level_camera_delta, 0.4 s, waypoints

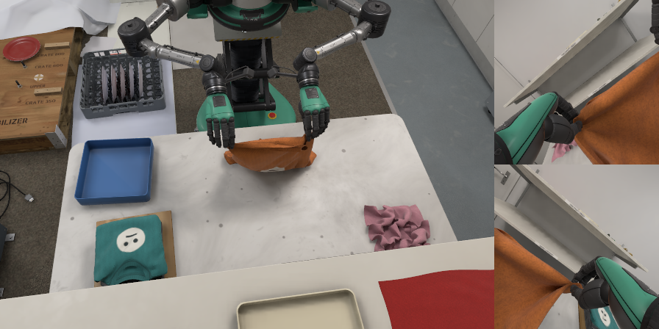R -37 871 622, 9 86 -51, 16 -52 -84, 0, tips 18 48 121, 20 61 126, 4 55 124, -13 52 121, -28 54 109. L 196 886 665, 7 86 -51, -11 51 85, 0, tips 16 -48 121, 17 -62 127, 3 -53 125, -12 -48 122, -27 -50 110. Base. Camera 1093, 1 85 53, 100 -2 0

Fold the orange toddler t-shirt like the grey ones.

R503527469504501500500t501520490i499480492m500495498r500501500 L503526470505503501500t503478488i502525490m501508496r500500500l500500500 B500500500
